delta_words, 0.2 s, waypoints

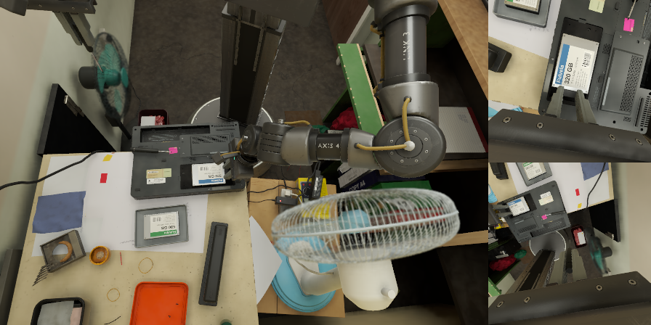R -276 414 419, -1 100 0, -100 -1 -3, 10. L 24 751 272, -34 94 -4, -11 0 99, 23. Base. Camera 1529, 9 92 37, 99 -10 0

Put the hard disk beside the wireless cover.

R right 0 close 10 L left 5 up 20 tipaway 0 close 9 B500500500
